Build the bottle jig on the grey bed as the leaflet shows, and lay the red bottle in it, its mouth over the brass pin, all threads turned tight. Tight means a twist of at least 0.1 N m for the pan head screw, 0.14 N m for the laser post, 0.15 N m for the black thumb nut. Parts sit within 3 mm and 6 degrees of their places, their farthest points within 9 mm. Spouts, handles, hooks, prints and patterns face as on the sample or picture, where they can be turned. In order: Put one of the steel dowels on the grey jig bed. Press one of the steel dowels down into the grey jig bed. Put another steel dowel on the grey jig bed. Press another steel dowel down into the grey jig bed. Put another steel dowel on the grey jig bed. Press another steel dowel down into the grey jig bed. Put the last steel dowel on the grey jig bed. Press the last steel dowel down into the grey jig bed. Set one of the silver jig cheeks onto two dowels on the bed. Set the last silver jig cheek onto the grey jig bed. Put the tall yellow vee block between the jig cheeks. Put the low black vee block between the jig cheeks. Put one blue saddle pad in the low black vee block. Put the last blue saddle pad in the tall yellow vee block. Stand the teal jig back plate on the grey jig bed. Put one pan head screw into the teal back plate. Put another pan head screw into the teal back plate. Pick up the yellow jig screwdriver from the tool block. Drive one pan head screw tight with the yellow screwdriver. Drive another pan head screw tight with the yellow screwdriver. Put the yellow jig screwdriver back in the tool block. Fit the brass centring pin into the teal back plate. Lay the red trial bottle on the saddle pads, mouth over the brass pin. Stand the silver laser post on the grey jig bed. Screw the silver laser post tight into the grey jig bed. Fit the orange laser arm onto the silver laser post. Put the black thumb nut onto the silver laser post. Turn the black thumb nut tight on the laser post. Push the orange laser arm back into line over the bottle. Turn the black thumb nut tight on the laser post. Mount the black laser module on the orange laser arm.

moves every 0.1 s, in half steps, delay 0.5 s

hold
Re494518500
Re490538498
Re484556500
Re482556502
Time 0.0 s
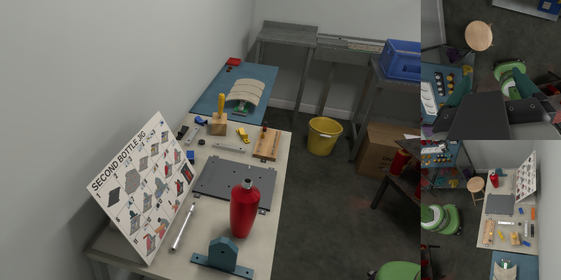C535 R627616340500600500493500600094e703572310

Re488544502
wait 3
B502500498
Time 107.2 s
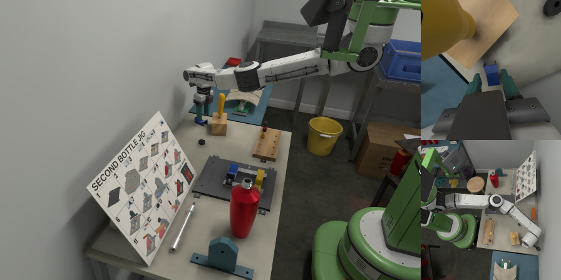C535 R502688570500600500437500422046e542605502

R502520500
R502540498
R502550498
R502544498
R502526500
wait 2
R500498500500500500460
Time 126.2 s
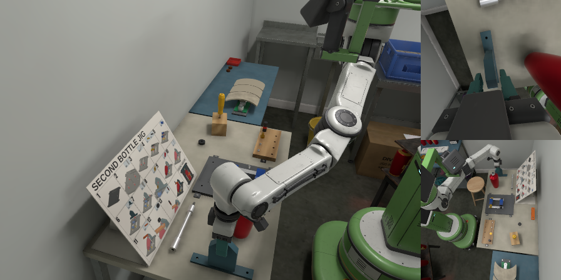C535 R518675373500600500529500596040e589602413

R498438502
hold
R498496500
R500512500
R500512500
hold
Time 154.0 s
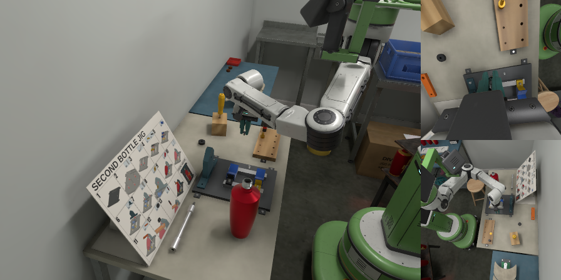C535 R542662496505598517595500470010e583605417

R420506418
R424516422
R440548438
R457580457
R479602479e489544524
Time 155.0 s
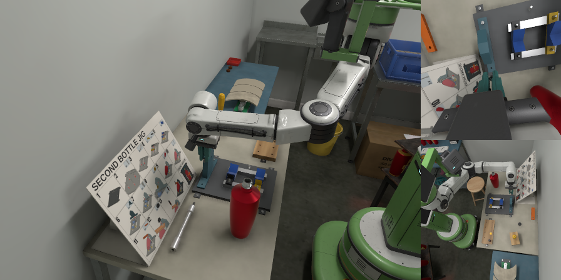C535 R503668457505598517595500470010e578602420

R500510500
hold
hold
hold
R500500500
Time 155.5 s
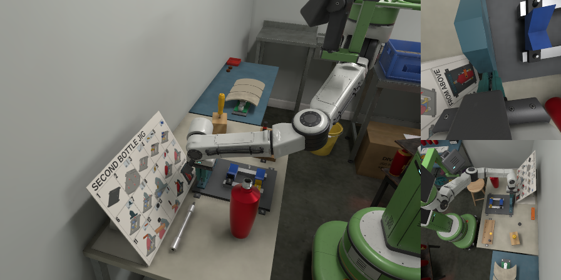C535 R502689456505598517595500470010e577611424

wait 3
R502502500
R502504500
R502508500
R500510500
hold
hold
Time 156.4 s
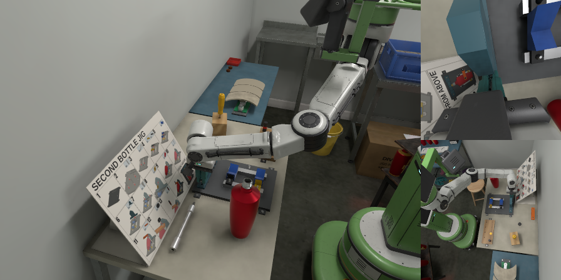C535 R502690456505599516595500470010e577612425

hold
R500506500
R500510500
R502508502
hold
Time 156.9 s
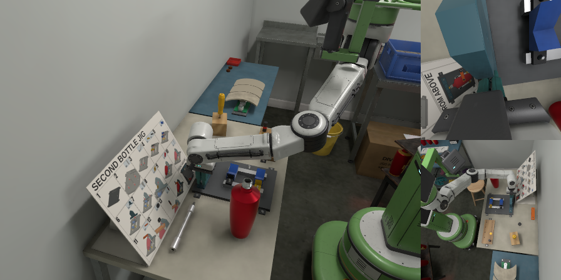C535 R502692456505599516595500470010e577613425

hold
R500500500500502500512
hold
R500500500500500500500
hold
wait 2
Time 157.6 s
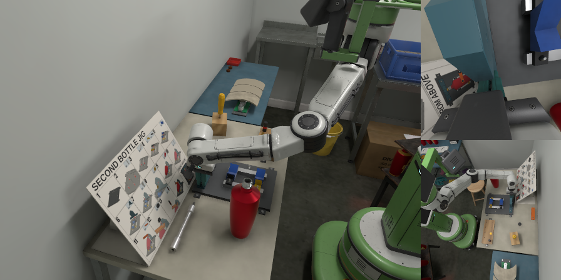C535 R502693456505599516595500470010e577614426

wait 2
R500474496500500500524
R498446494500496500500
R496418494498488500500e503456476
R498404498498482498500e501448474
R500392498496476498500e503444474
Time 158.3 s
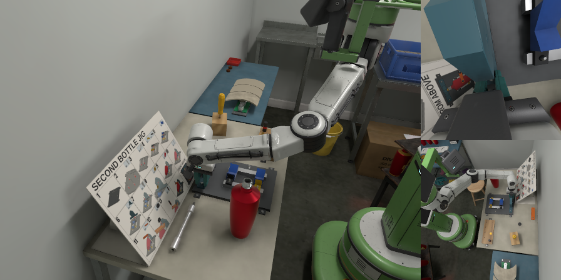C535 R502693456505599516595500470022e576614426

R500388498496472498500e505444476
R500384500496472498500e503442480
R500388504498472498500e498440484
R503396524496470498500e492446492
R509408548496466498500e486454500
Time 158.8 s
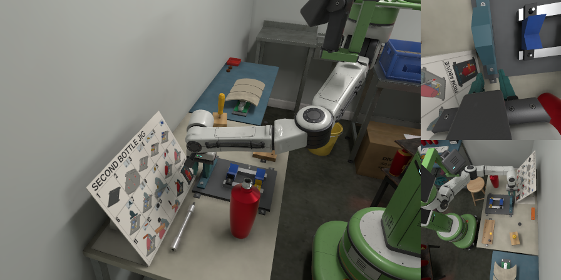C535 R502678455504599516597500477039e577606421

R516442578496466498500e480472509
R519474599496468498500e471488519
R521494611496470498500e461496529
R521498611496472498500
R521498611498472498500
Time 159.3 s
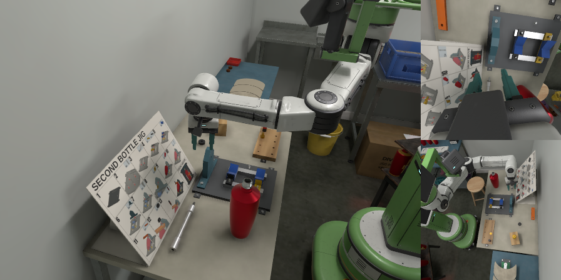C535 R502649456501599513600498503046e577591417

R521500611498472498500
R523500611496472498500e447498555
R523500611496472498500e446494559
R521500611496472498500e446496565
R521500611498472498500e446502575
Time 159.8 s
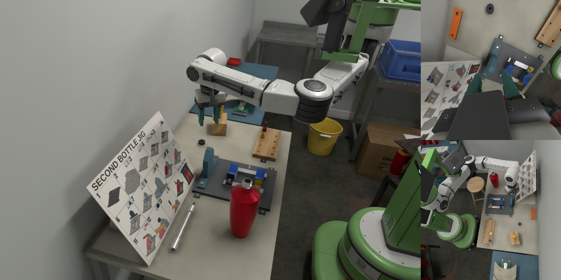C535 R507641481500600509595498531046e569587422

R523500613498472500500e448500581
R523498611496470500500e452498583
R523500611496470498500e454498593
R521500611496472498500e457498599
R521500611498472500500e463496601
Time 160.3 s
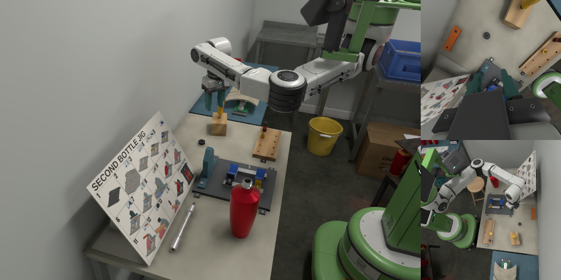C535 R513641511499600505584498554046e555587437

R521502605498474500500
R516514576498482500500
R511528544498488500500
R504528518500494500500
R502518506
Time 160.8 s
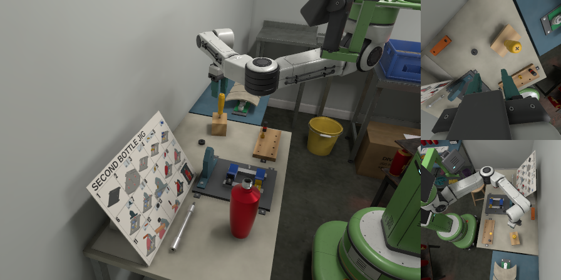C535 R518641540500600501567499574046e542586460

R500508500
R500504500
hold
hold
hold
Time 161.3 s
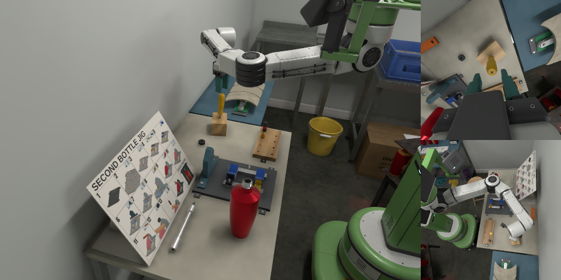C535 R522646557500600499555501584046e538589477

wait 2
R502522500
R502544498
R502556498500498500500
R500554498e506526498
R502552500e504520504
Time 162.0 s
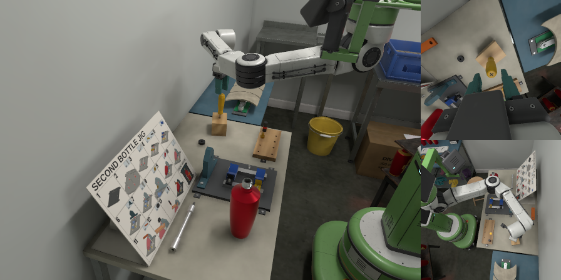C535 R522647558500600500555500584046e539590477

R502546498
R502528500
hold
R500500500
R500500500500500500460
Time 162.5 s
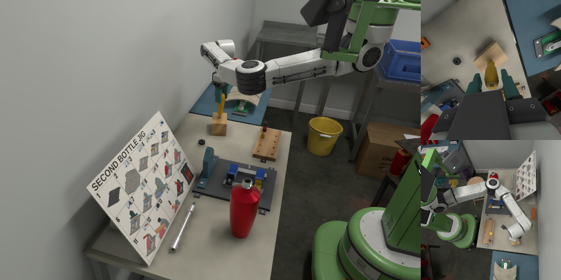C535 R522659557500600500554500584046e540595477

R500500500500500500460
R500498500500500500460
R500498500500500500460
R500498500500500500465
hold
hold
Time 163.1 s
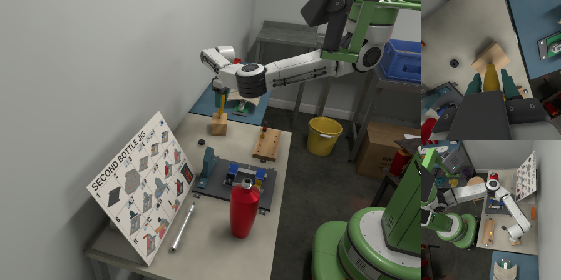C535 R522664557500600500554500584046e540598477

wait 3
R502474500
R502450500
R500434500
R500432500
R500432498e492458500
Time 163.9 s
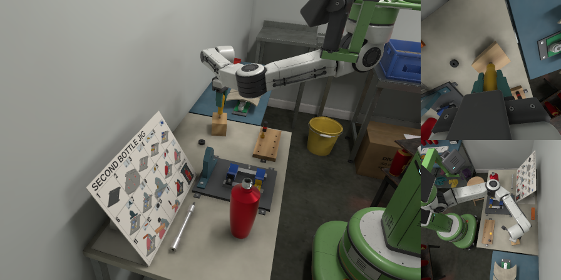C535 R522664557500600500554500584027e540598477

R500436492
R495456464500504500500
R492478432500508500500
R488498408500510498500
R487510398500510498500e530504409
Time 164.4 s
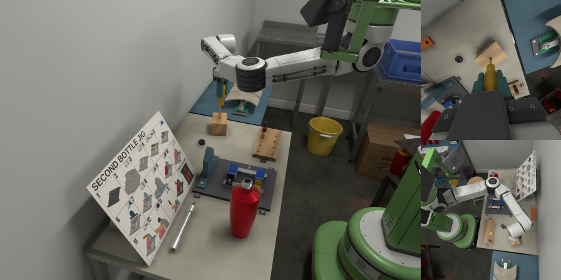C535 R522650557500600500554500584027e539593476

R487514394500512500500e534498411
R487514392500512500500
R487514394498512500500
R487516394498512500500
R487514394500512500500e550500425
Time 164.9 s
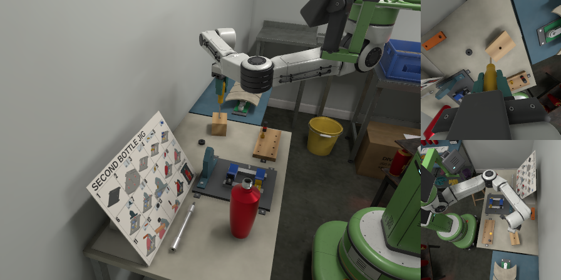C535 R520643542500600500559500581027e541588465

R485514394500512500500e552498429
R487516396500512500500e552500437
R488520406500510500500e549504445
R492526434498506500500
R495532466
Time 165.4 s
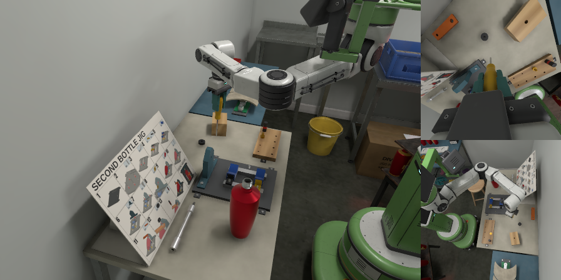C535 R517647514500600500568500574027e552589442

R498528488
R500516496
R500506500
R500504502
hold
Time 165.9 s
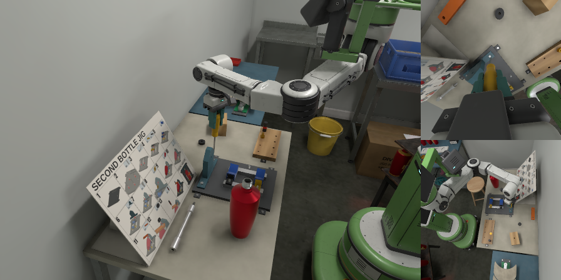C535 R514653491500600500574500568027e564590427

hold
R500498500502502500500
hold
R500498500500500500500
hold
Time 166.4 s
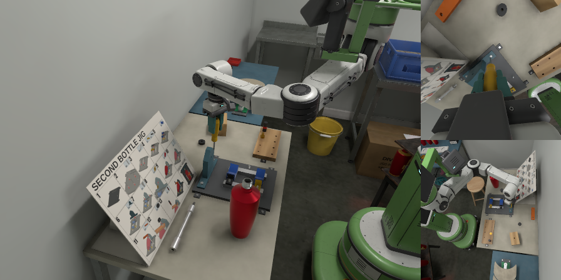C535 R513657490500600499573500568027e565592427

hold
hold
R502504500
R504508500500492500500
R504506502500456500500
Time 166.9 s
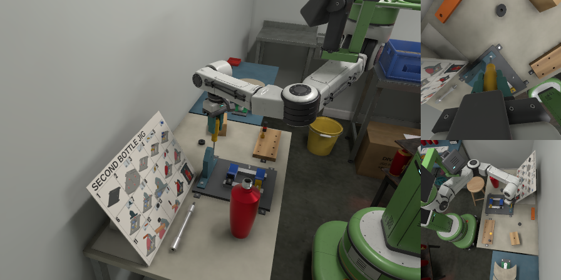C535 R513657490500600500574500567027e566593427

R502502502500418500500e504514500
R500498502500398500500
R500498500500392502500e504516502
R500500500500392500500
R500498500500392500500
R500498502500392500500e502518504
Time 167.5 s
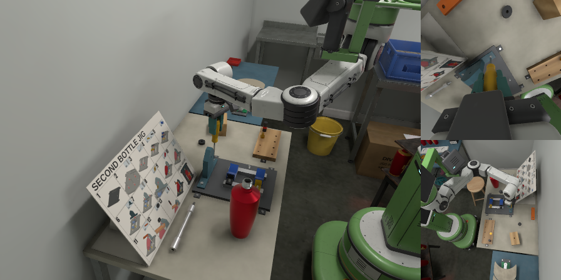C535 R514658491500600500558500582027e566594427

R500500502500400500500
R500500500500436500500
R500502500
R500504500500496502500
R500506500
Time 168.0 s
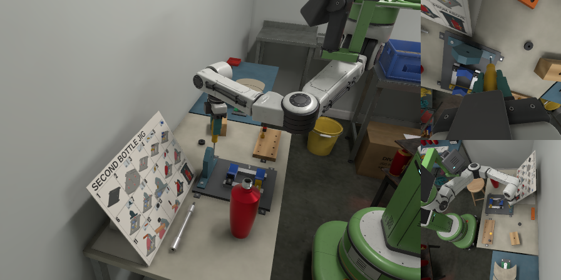C535 R514658491500600500465500594027e567600428

R502508500500500500500
R500508500500508500500
R500506500500544500500
R500506500500586500500e496480496
R502508498498608500500
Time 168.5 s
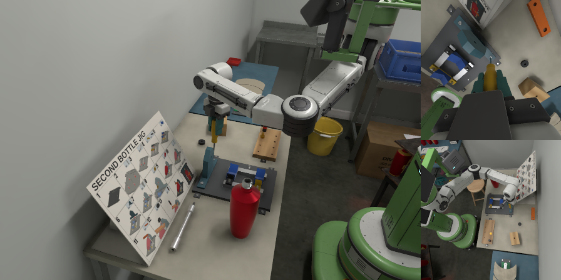C535 R514659491500600500433500574027e567602428

R500508498500612500500
R500506498500612500500e496480496
R500508500500612500500
R500508500498614502500e494478498
R500508500498614502500e494480500
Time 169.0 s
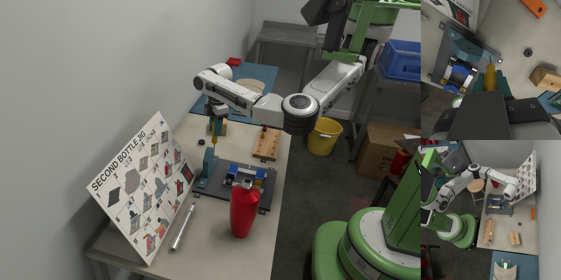C535 R514659491500600500467500594027e567601428

R500508500500612500500e496480498
R500506500500612500500
R500506500500614500500
R500508500500614500500e496490502
R500508500500612500500e496482500
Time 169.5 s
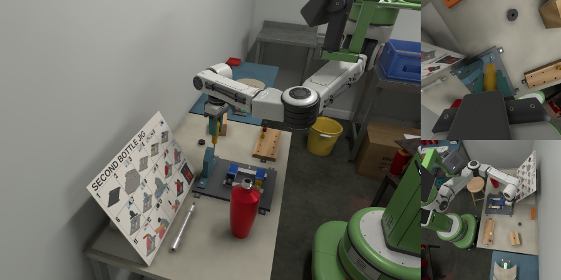C535 R514659491500600500563500578027e566595427

R500508500500612500500
R500508500500614500500
R500506500498614500500
R502508500498612500500e502516502
R502508500500612500500
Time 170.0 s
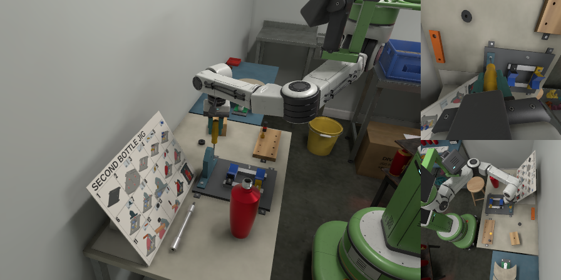C535 R513659490500600500599500489027e565590427

R500506500500612500500
R500506500498612498500
R500506500498614500500e494490504
R502506500500606500500
R502506498500568500500e502508500
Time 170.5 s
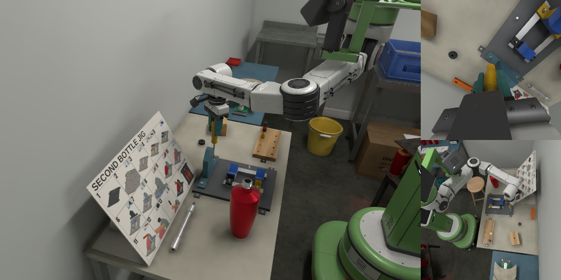C535 R513659491499600500544500410027e564589427

hold
hold
hold
R500498500498502500500
R500490500498494500500
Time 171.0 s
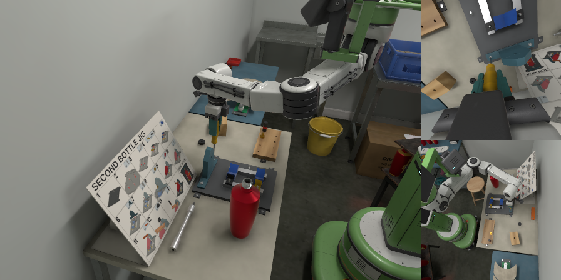C535 R513659491500600500452500412027e564588427

R500490498500458500500
R500494498500418500500
R500498498500396500500e502510500
R500498500500392500500
R502498500500392500500
R502500500500392500500e504516500
